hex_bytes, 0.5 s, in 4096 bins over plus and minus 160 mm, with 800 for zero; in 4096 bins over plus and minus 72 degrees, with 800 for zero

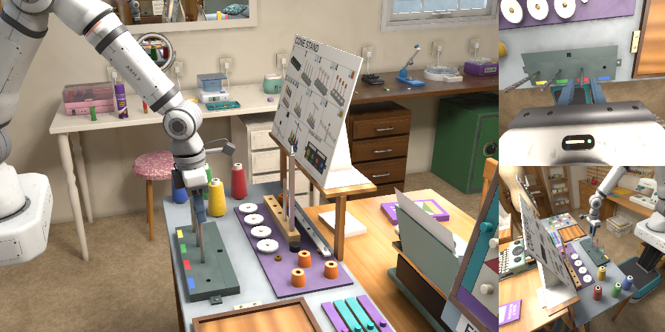R -129 516 958, 8 100 2, 25 0 -97, 30. Camera 671, -1 39 92, 100 3 0

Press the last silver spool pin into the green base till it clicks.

A286086327DA83D8B7BAA
